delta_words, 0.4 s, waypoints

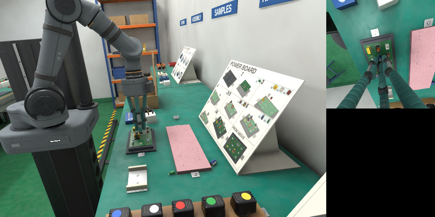R -116 345 691, 1 99 -11, 80 6 59, 15. Base. Camera 396, -3 36 93, 100 7 0

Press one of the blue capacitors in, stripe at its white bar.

R away 1 tipaway 0 open 10 B500500500
